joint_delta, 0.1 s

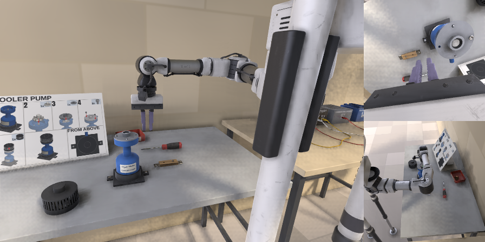R joints 21 96 -87 113 -83 90 99, 608 264 187, 0 0 -100, 13 99 0, 14. Torso joints 686. Base. Camera -93 407 441, 88 -36 -31, -36 -93 4

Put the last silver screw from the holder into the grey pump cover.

R539473478524467491203500 B500500500
